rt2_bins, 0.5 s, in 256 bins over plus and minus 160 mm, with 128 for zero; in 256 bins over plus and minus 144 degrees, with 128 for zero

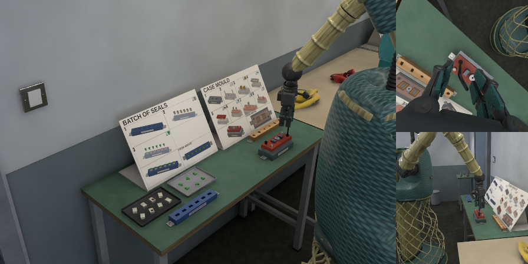R 693 -173 145, 0 0 -100, -68 73 0, 48. Base. Camera -655 904 1058, 78 -37 -50, -43 -90 0

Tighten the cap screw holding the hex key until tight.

0 128 128 128 128 128 153 186 128 128 128
